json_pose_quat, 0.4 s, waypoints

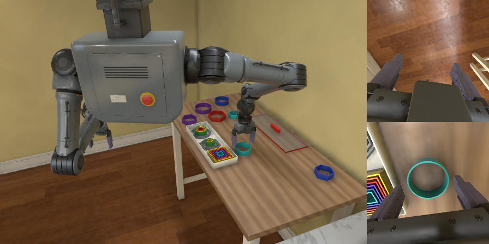R 376 -397 920, 0 0 -100, 45 -89 0, 94. L 231 317 971, 0 0 -100, 0 -100 0, 94. Base. Camera -834 -284 1753, 85 14 -51, 13 -99 -5
{"right": {"position": [0.376, -0.397, 0.920], "rotation": [0.002, -0.973, -0.232, -0.001], "gripper": 0.094}, "left": {"position": [0.231, 0.317, 0.971], "rotation": [0.000, 1.000, 0.000, 0.000], "gripper": 0.094}, "base": [0.000, 0.000, 0.000]}

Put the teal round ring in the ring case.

{"right": {"position": [0.376, -0.397, 0.888], "rotation": [0.000, -0.972, -0.234, 0.001]}, "left": {"position": [0.231, 0.316, 0.971]}}
